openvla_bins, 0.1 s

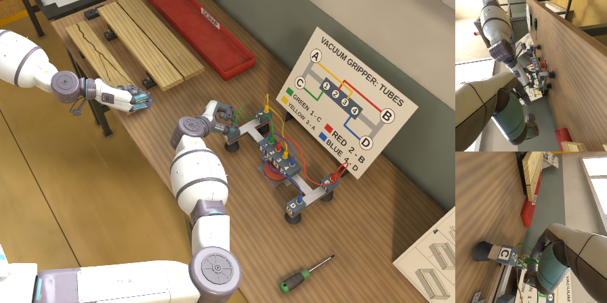R 31 -102 1379, 82 14 55, -20 -84 51, 0, tips 26 43 133, 27 70 135, 9 56 78. L -275 -196 1385, 61 -32 72, -77 -47 44, 10, tips 24 -37 133, 26 -79 135, 9 -54 93. Camera 1229, 0 -56 -83

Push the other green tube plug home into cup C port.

128 128 128 128 128 128 0 128 128 128 128 129 128 128 128 129 128 128 128 128 128 128 21 128 128 128 128 128 128 128 128 128
